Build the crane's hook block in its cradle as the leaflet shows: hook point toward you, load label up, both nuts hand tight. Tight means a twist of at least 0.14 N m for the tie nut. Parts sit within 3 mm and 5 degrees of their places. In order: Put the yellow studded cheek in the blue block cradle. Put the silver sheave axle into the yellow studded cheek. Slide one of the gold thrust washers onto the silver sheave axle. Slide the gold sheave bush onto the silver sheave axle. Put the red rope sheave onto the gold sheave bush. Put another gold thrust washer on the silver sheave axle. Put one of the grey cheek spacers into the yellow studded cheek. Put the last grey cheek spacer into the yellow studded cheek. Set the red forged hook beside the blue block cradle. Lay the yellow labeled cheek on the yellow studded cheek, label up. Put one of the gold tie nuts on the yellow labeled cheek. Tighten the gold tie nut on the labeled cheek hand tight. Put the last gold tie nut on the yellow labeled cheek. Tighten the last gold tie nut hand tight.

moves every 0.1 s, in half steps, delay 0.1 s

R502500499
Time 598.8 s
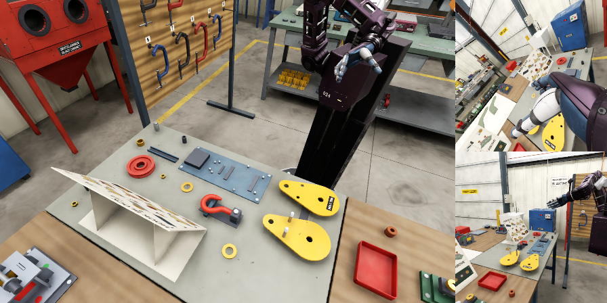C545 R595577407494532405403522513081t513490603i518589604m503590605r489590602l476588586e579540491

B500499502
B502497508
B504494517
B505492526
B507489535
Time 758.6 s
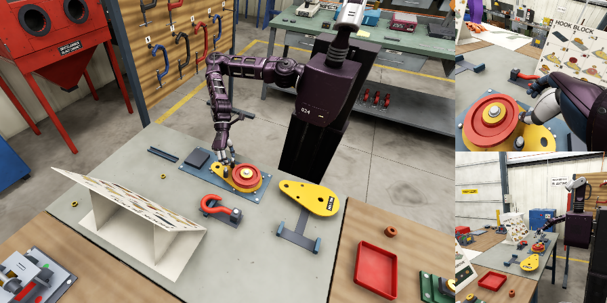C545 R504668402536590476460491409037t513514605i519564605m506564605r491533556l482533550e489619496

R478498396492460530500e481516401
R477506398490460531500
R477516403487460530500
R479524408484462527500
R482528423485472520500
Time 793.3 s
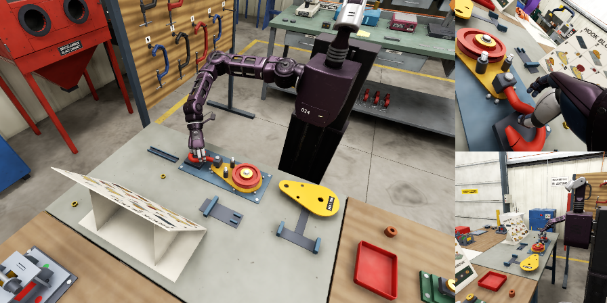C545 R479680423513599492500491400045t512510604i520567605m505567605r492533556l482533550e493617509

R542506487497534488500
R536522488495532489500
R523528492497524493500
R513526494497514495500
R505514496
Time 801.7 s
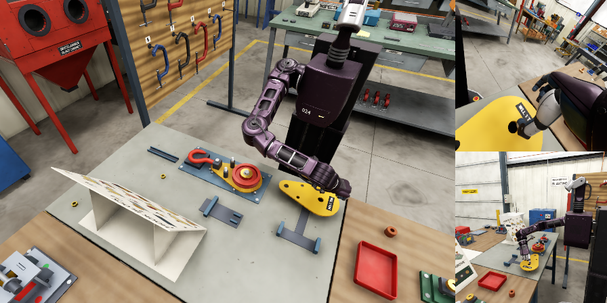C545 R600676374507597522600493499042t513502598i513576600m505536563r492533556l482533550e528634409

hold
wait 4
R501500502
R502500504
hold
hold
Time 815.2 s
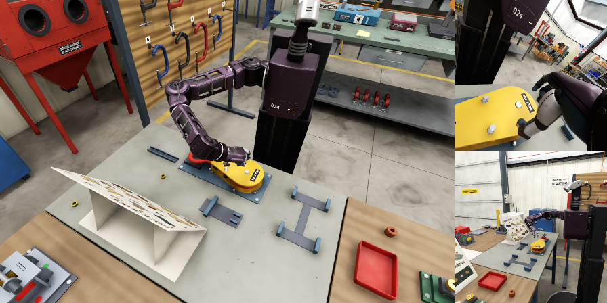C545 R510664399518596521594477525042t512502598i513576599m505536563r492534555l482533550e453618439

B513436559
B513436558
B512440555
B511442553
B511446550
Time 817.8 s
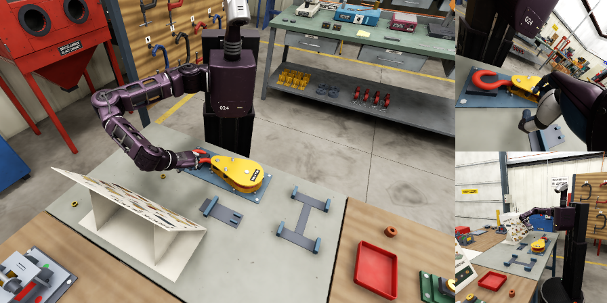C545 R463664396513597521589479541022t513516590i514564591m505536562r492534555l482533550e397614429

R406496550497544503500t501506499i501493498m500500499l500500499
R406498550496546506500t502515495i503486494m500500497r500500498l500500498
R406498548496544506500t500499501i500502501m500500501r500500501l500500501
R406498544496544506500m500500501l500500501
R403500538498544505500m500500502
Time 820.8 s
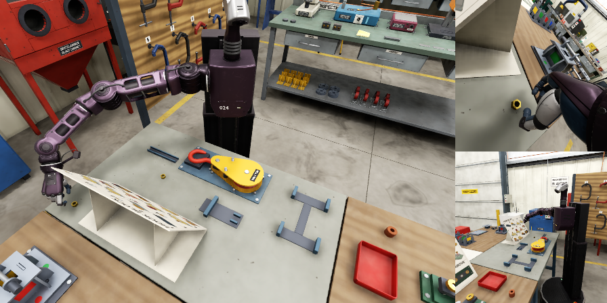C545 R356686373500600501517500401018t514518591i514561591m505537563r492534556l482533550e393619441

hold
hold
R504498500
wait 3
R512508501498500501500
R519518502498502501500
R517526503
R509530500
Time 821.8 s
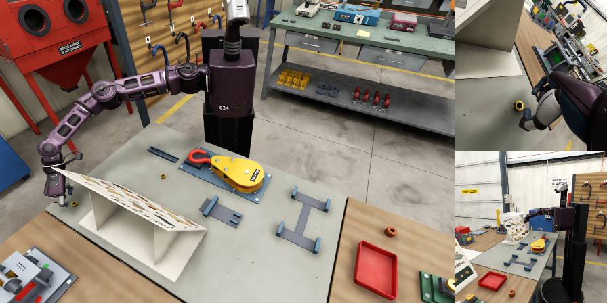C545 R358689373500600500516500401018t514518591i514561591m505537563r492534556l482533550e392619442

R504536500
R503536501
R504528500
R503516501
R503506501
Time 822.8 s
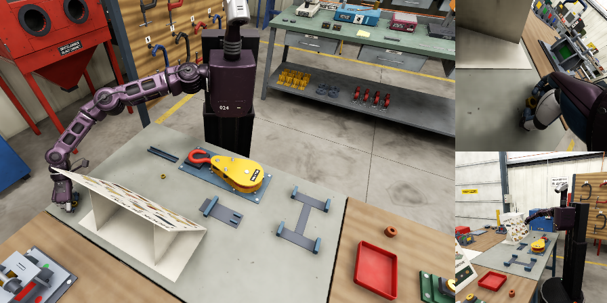C545 R359697373500600499516499401015t514520591i514558591m505537563r492534556l482533550e394625439

Ri500495500
R503504501t500501500i501495500
Rt500502500i501496501
Rt500503500i500496501
R503502501t500501500i500499500r500500499
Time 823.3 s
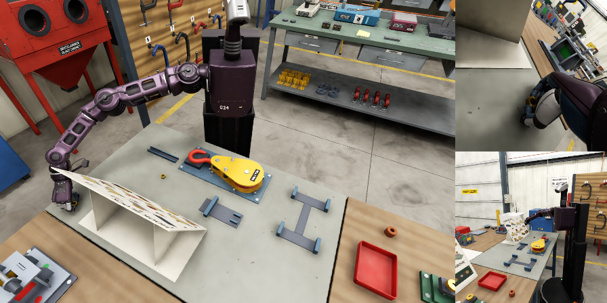C545 R359697373500600499516499401009t515523591i515552591m505537563r492534556l482533550e394625439

R503496501t500503498i500497498m500500497r500500498l500500498
R503490501r500500497l501500498
R503482501t501504499i501495499m500500497
R504474500t500503499m500500497r500500498l501500498
R504458500i501495498r500500498
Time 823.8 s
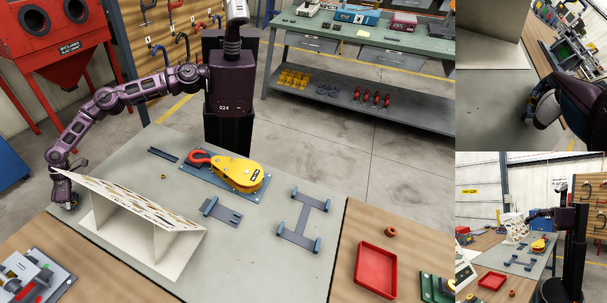C545 R359695373500600500516500401007t515524590i515552592m505537559r492534553l483533548e393623440

R503440501m500500497r500500498l500500498
R503416501
R503398501m500500498r500500498l500500498
R503388501
R503390501
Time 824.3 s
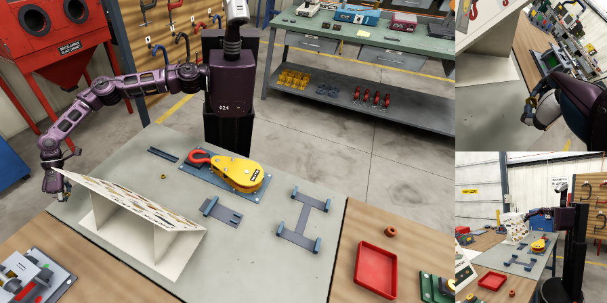C545 R359676373500600500516500401007t515524590i515552592m505537555r492533550l482533545e391615448

R504402500m500501499r499501499l500501499
R503416501
R504440500
R503460501
R502478499r500501499l500501500
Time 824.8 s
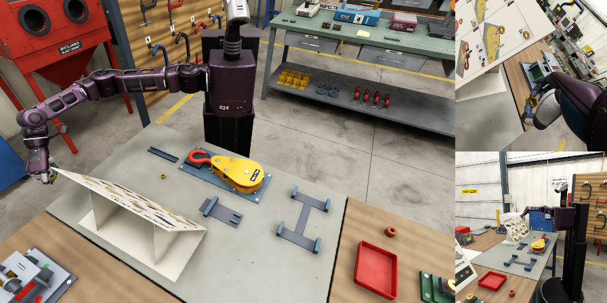C545 R359655373500600500516500401008t515524590i515552592m505538554r491534549l482534544e390612451

hold
hold
R504498500
hold
hold
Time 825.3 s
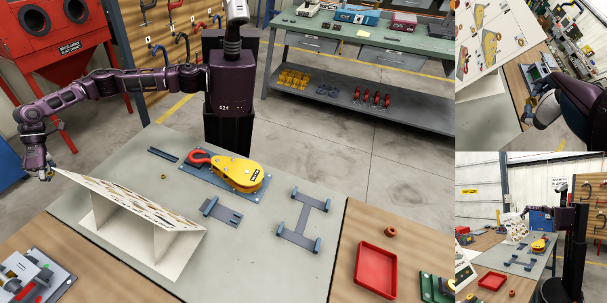C545 R359653373500600500516500401008t515524590i515552592m505538554r491535548l482535544e390611451

hold
R503494501
R503484501e500486496
R503474501e500474496
R503464501e500464496
R503454501e500460496
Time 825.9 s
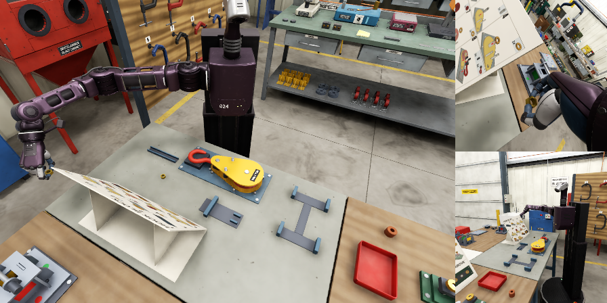C545 R359648373500600500516500401008t515524590i515552592m505538554r491535548l482535544e390607451

R502444499e500456496
R504450500e500458496
R504456500e501460497
R503460501e501462497
R503460501e500462496
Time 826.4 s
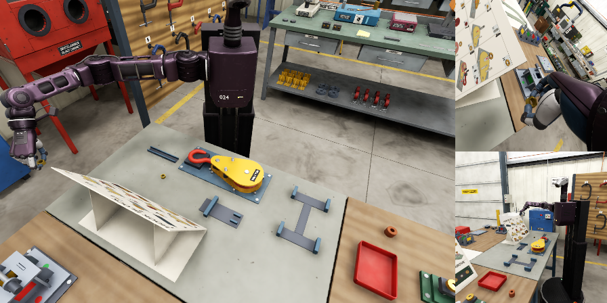C545 R359637373500600500516500401008t515524590i515552592m505538554r491535548l482535544e390596450

R503460501e501460497
R503460501e501460497
R503458501e500460496
R504458500e500460496
R504460500e501460497
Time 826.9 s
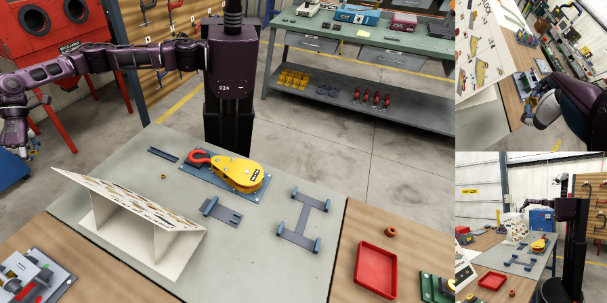C545 R359627373500600500516500401008t515524590i515552592m505538554r491535548l482535544e390586450

R503460501e501460497
R503460501e500460496
R503458501e500460496
R504458500e500460496
R503458501e500460496
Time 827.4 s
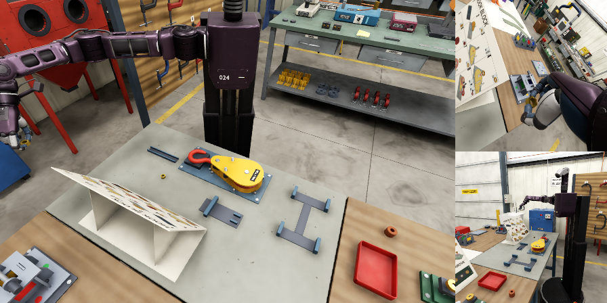C545 R359616373500600500516500401008t515524590i515552592m505538554r491535548l482535544e390575451

R503458501e500460496
R503460501e500460496
R504460500e500460496
R504460500e500460496
R504458500e500460496
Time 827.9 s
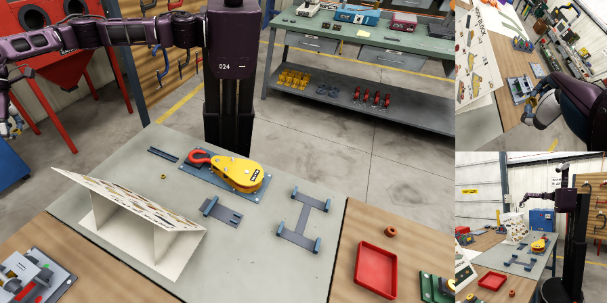C545 R359606373500600500516500401008t515524590i515552592m505538554r491535548l482535544e390565451

R503458501e500460496
R503462501e500460496
R503470501e501460497
R504480500e501472497
hold
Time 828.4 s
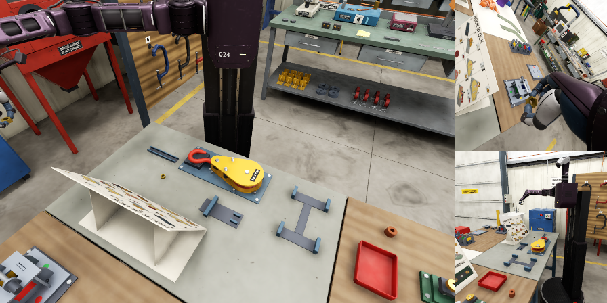C545 R359597373500600500516500401008t515524590i515552592m505538554r491535548l482535544e390555451

hold
R505498502
R528504509500498500500
R555514519500492500500
R582522530500478500500
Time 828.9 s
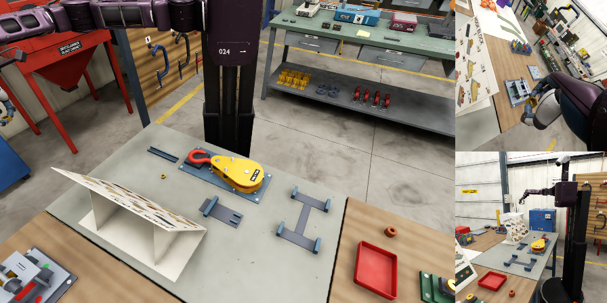C545 R362598374500600500517500402008t515524590i515552592m505538554r491535548l482535544e390555456

R599528533500464500500
R606532533500454500500
R607534532499446498500
R605536531501438497500
R604538529502434499500
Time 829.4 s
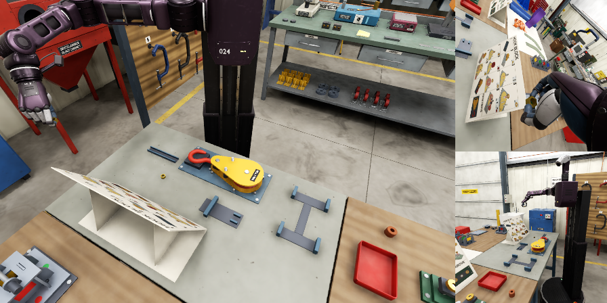C545 R387606382499600499551500414008t515524590i515552592m505538554r491535548l482535544e390554465

R605540526502432499500t501503499i501495497
R604542525501430497500
R603546523501430497500
R602548521499432498500
R601550519500432500500
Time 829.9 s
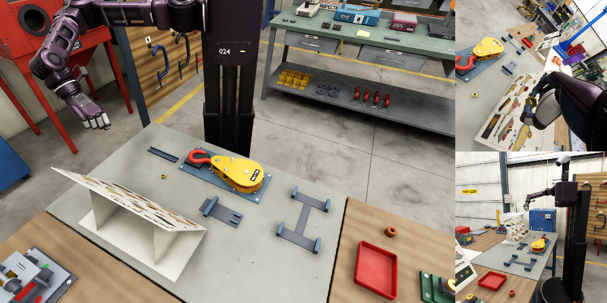C545 R413617389500600500591500459008t516524591i515552591m505538554r491535548l482535544e390556458

R599550518500432500500
R601552517502432499500
R601552517502434499500
R598552516500434500500
R596552517500434500500
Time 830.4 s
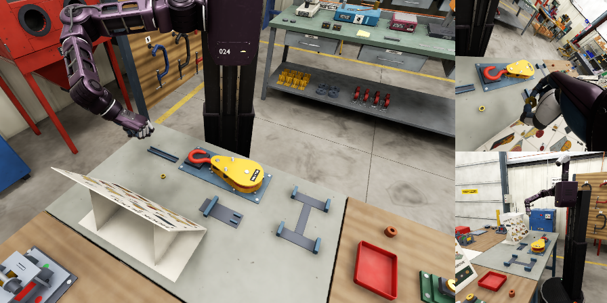C545 R438631394500600500598500518008t516524591i515552591m505538554r491535548l482535544e393563440

R598552516500432500500e540534406
R599552518500432500500
R598550516500434500500
R599552518500434500500
R596552517499434498500
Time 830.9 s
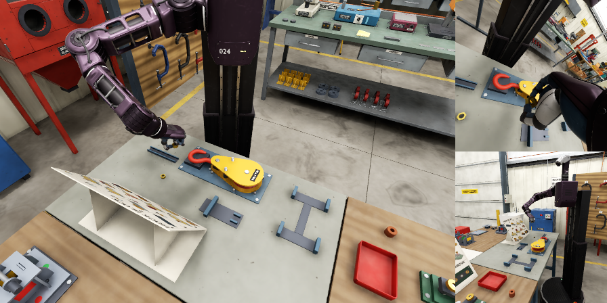C545 R463645398500600500570500571008t516524591i515552591m505538554r491535548l482535544e407574416

R597552519499436498500
R597556519500436500500e608538419
R594562518498438501500e622526421
R588566514498444501500e625524437
R580568516500450500500e622534459
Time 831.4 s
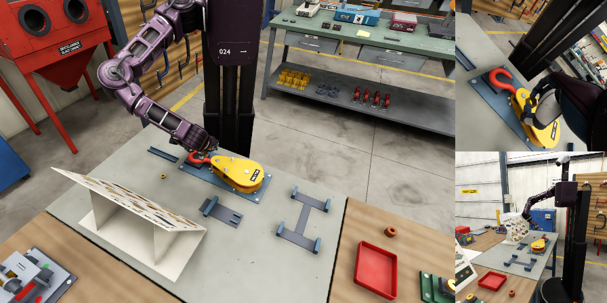C545 R487660402500600500521500598008t516524591i515552591m505538554r491535548l482535544e436584397

R567566515500466500500e600542482
R550560512497482499500e572540498
R531546510497494499500e543532507
R518530505
R510514502500498500500
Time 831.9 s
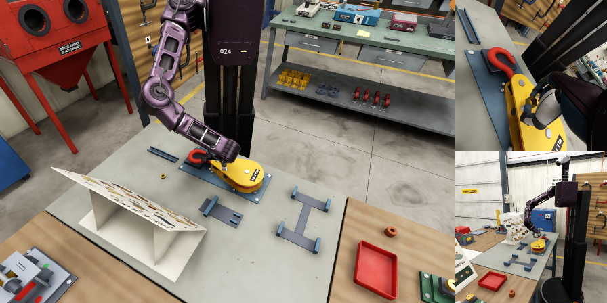C545 R500675405500600500499500600008t516524591i515552591m505538554r491535548l482535544e453593395

hold
R503500501
hold
Rt499503499
hold
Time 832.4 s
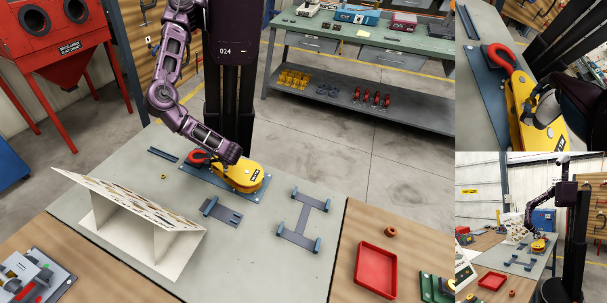C545 R501676405500600501498499600008t516524591i515552591m505538554r491535548l482535544e454593395

hold
hold
R501500502
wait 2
R503506505497502499500
R505510506
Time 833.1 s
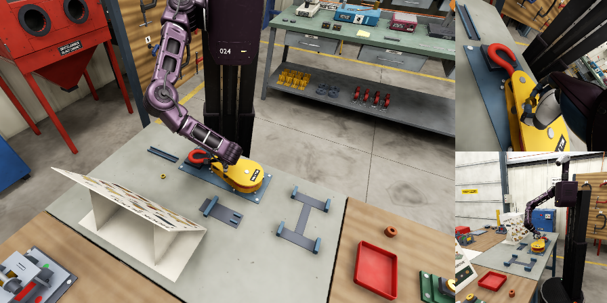C545 R501677405500600500499500600008t515524591i515552591m505538554r491535548l482535544e454594396

R504510505
R503508503
R503506501
R503506501
R501506502
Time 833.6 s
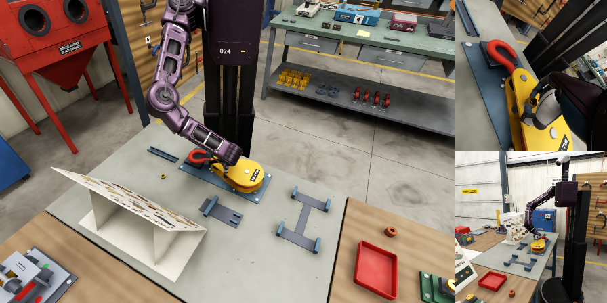C545 R501679405501600499499501600008t515524591i515552591m505538554r491535548l482535544e455595396

hold
R501502502
hold
hold
hold
R503502501t500507497i501492496
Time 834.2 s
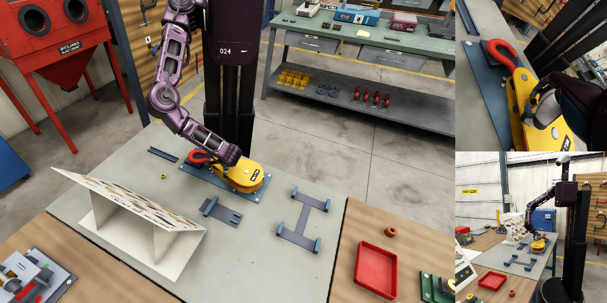C545 R501680405501600499499501600008t515524591i515552591m505538554r491535548l482535544e455595397

R503504501t501512495i502488494
R503506501t501514494i503487492
R501504502501504502500i503486492m500500499r500501499l500500499
R501502502501516502500
R501502502500534500500t501513494i503487493m500500499
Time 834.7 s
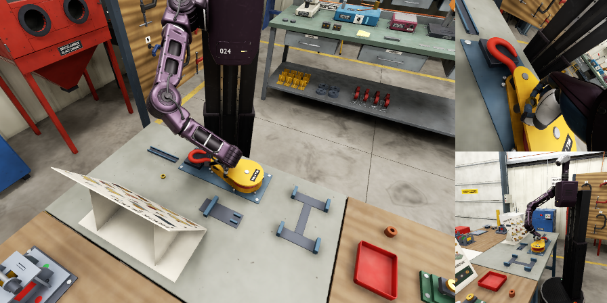C545 R501681405500600500503500600007t515525591i515551591m505538554r492536548l482535543e455596397

R501502502499568498500t501512494e445502514
R503502501500600500500t501512495
R502502499500616500500i502488494
R499502498500618500500e413496536
R499502498498608501500t500512495
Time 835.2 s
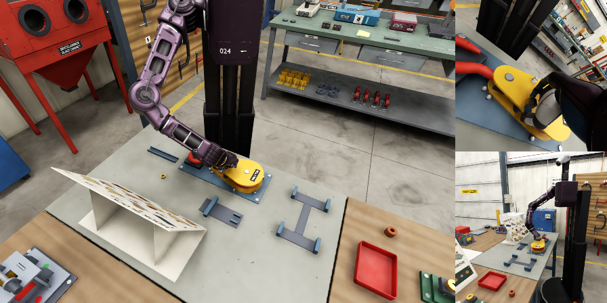C545 R502681405500600500576500565007t515525591i515551591m505538553r492536547l482535543e437597404

R499502498500600500500e440500537
R503500501501594497500e437536573
R501500502501590497500e440568614
R501500502500590500500t500511495
R501502502498600501500
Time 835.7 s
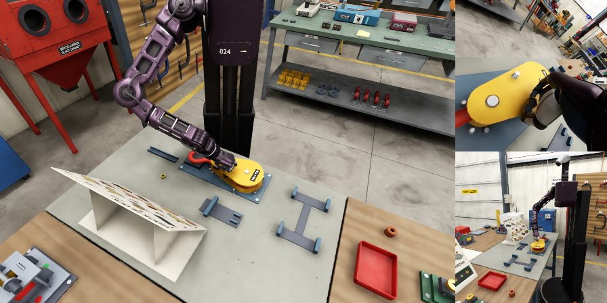C545 R502681405500600501599500488007t514525591i515552592m505538553r492536547l482535543e423606424

R500502500498612501500t501510496i502489494
R499502498498620501500t501510496
R497502499498624501500t501509496
R497502499499624503500
R496502500499622503500e617552615
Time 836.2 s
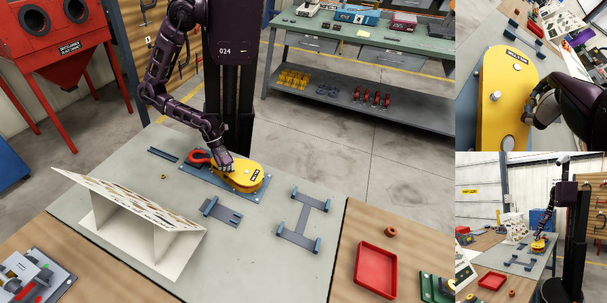C545 R502681404501600500541500409007t515524591i515551591m505538553r492536547l482535543e435626461

R496500502499590503500
R497500503499542503500
hold
R497500503500502500500
hold
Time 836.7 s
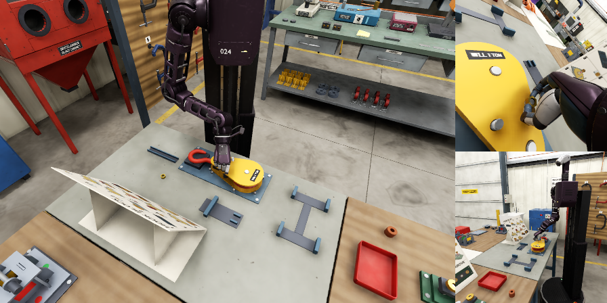C545 R501681404500600500502500400007t516525591i515551591m505538553r492536547l482535543e447630470

Ri502490495
R497500503500498500500t500504499i501495498
R497500503500496500500t500499500i500501500
R497500503500494500500t500497500i500502500
R499500503501490502500t499495501i499504500
R503500501500458500500t499495500i499506499m500499503r500499502l500499502
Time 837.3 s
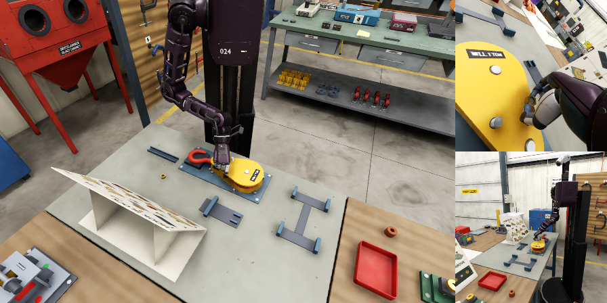C545 R501681405500600500505500400011t516523591i515554592m505538553r492536547l482535543e446629470

R504500498500414500500t499498499i499506499m500500505r500499503l501498504
R503500497500384500500t499500499m500500505l500500503e386448388
R503500497500374500500i500501500m500500505r500499505l500500502
R502500499502376499500i500499500m500499504l500500501
R503500501502376499500r500499504l500500502
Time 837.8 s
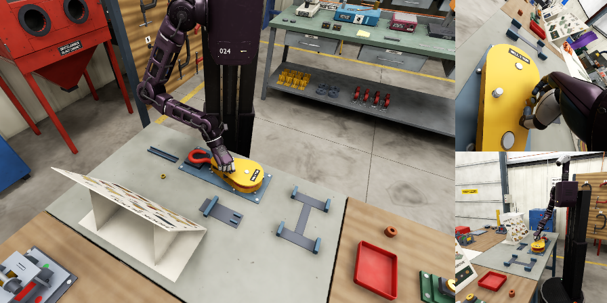C545 R501681405499600499577500437016t514520590i514560591m505537560r492534552l482534547e424617443

R502498499502384499500m500500502r500500502
R498498496502396499500
R497498495502402499500l501499502
R497498495501400502500
R502498499503394501500
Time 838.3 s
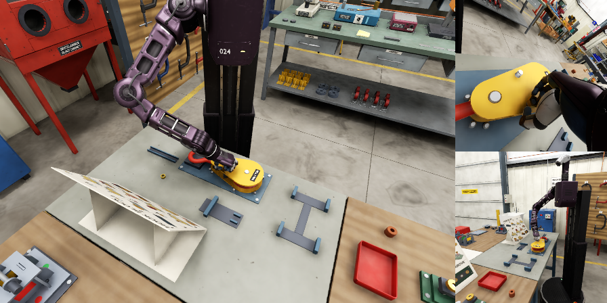C545 R501682405500600499596501527015t514520590i514559591m505537562r492534555l482533549e430598409

R506496504502386499500
R506496504502378499500
R505498502502374499500
R503498503503376501500e601494462
R503498501501414502500
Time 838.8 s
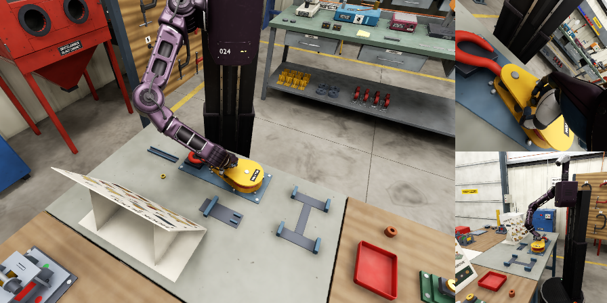C545 R501681405501600500526500597015t514520590i514559591m505537562r492534555l482533550e451599399

R502498499499460503500
hold
hold
R503498501500504500500t500503500i500497500
R504498500500508500500t500505500i500496500
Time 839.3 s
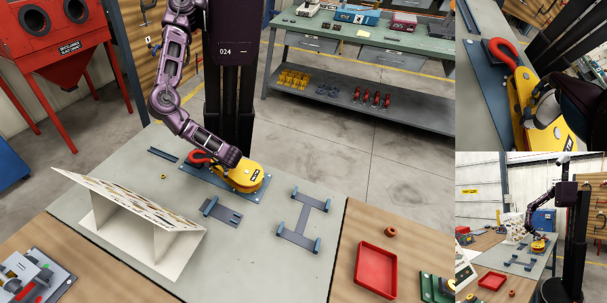C545 R501681405500600500498500600015t514520590i514559591m505537562r492534555l482533550e455598398

R503500501500510500500i500496500
R501500502500508500500i500496500
R502500504500508500500i500496500
R502500504500518500500t500499499i500498499
R503500501500556500500t501510495i502490495m500500498r500500499l500500499
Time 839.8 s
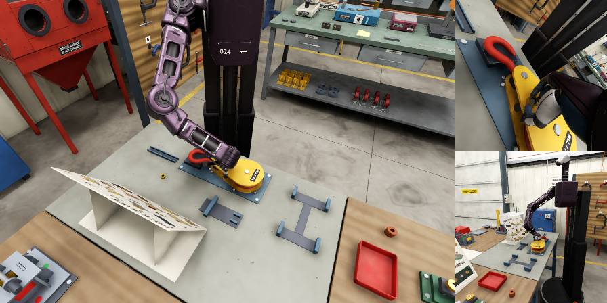C545 R501681405501600500507500600008t514524591i515554591m505537562r492534555l482533550e453598399

R503500501500596500500t503520489i504482488m500500497r500500497l500500498e424502526
R500500500500616500500t504524486i505479485
R498500501500620500500t503523486m500500497l501500498
R498500501500614500500t503524485i505477485r500500498l501501498e421494539
R499500503500606500500t503523486i505478485m500500497r500500498e433506551
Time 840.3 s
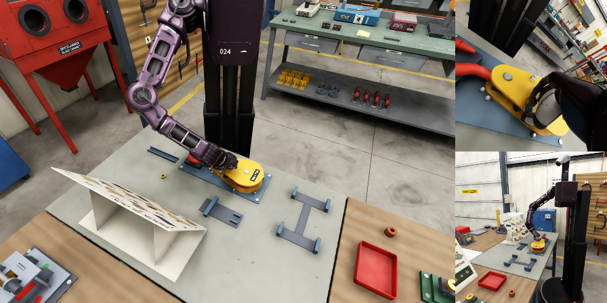C545 R502681405500600500581500559007t515526590i515553591m505537558r492534552l483533547e433599407

R502500504502604499500t503521487i505479486r500500498l500500498e436540589
R502500504499602498500t502519489i504480488m500500497r500500498l500500498e446568622
R502500504500604500500t502517490i504483490r500500498
R502500504498612501500t501515492i503485492m500500498r500500498l500501498
R501500502498618501500t501513493i503487493m500501498r500501498
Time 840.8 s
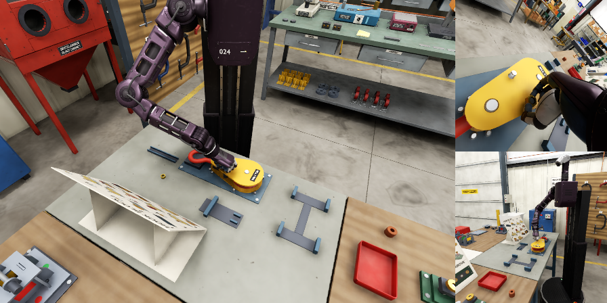C545 R502681405500600501596500471006t515526591i515553592m505537555r492534549l482534544e423613436

R501500502498622501500t500511494i502488494
R501500502498626501500t501510495i501489494l500501499
R500500500498624501500r499501499
R496500502499610503500t501510495i502490494
R496500502499568503500r500501499
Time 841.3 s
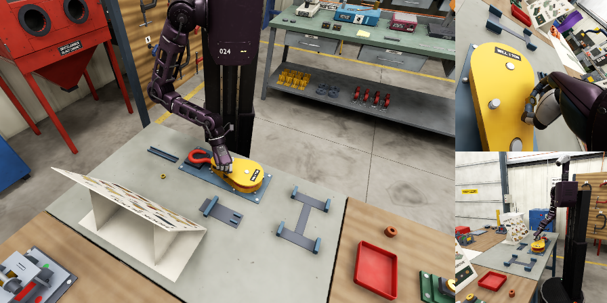C545 R501681405501600500521500402007t515526590i515553592m505538553r491535547l482535543e446629471

Ri502489494
R498500501
Rt501512494i503487493
Rt500508497i502491496
R500500500500498500500t500502499i500498499
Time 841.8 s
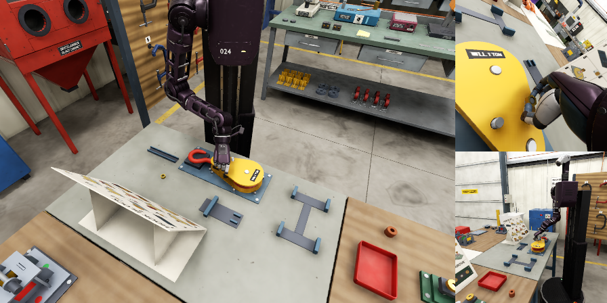C545 R501681405500600500502500400007t516526590i516553592m505538553r492536547l482535543e450630473

R501500502500496500500t499498500i498501500
R500500500500492500500t499496501i498504500
R500500500500476500500t499495501i499505500
R504500498500436500500t500496500
R504500498500398500500t500498499m500499503r500499503l500499503
